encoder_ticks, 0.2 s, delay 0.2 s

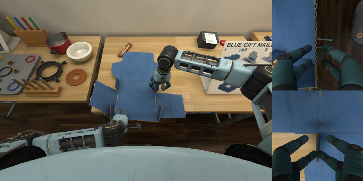R joints 69 37 -88 96 72 -81 -26, 462 -130 75, 0 0 -100, 6 100 0, 37, tips 19 -27 131, 19 27 131, -19 7 126, -19 -7 127. L joints 15 36 -80 134 -8 -94 78, 285 65 41, 49 -3 -87, -87 5 -49, 22, tips 19 18 131, 19 -20 131, -19 -20 131, -19 20 131. Torso joints 769. Base. Head 0 60. Camera 119 -1 632, 49 0 -87, -1 -100 0
2829,2467,1044,3145,2862,1126,1758,37,19,-27,131,19,27,131,-19,7,126,-19,-7,127,2218,2457,1142,3567,1956,978,2931,22,19,18,131,19,-20,131,-19,-20,131,-19,20,131,769,0,0,2048,2043,2736

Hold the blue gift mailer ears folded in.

2829,2467,1044,3145,2862,1126,1758,37,19,-27,131,19,27,131,-19,-5,120,-19,5,120,2241,2451,1164,3538,2034,991,2921,6,19,8,131,19,-12,131,-19,-12,131,-19,14,131,769,0,0,2048,2042,2736
